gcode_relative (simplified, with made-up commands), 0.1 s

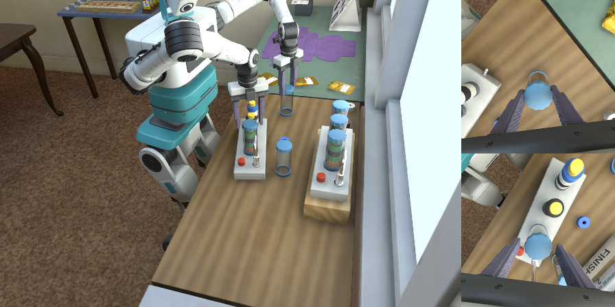R 341 -47 178, -1 0 -100, 79 61 0, 74. L 367 286 132, 0 0 -100, 41 91 0, 54. Base. Camera 795 -985 946, -38 65 -66, 89 45 -7

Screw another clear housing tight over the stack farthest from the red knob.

T1 G91 G1 X1.9 Y1.5 Z11.6 A0.1 B0.0 C2.4 S74.5
T2 G91 G1 X-1.8 Y-4.9 Z13.7 A-0.1 B0.0 C2.5 S44.5
